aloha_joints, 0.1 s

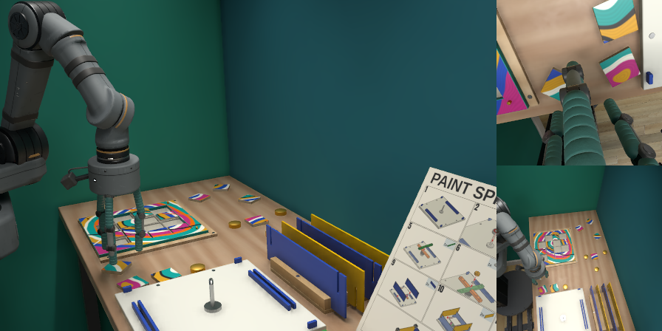R joints -34 90 19 125 -12 48 -99, 344 -134 61, -3 7 -100, 49 -87 -8, 68. Torso joints 682. Base. Camera 138 -1195 522, 42 87 -27, 89 -45 -5
[-0.587, 1.565, 0.325, 2.174, -0.201, 0.843, -1.722, 0.53, 0.682, 0.000, 0.000, 0.000]

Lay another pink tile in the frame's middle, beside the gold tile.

[-0.515, 1.562, 0.394, 2.111, -0.194, 0.834, -1.618, 0.53, 0.682, 0.000, 0.000, 0.000]
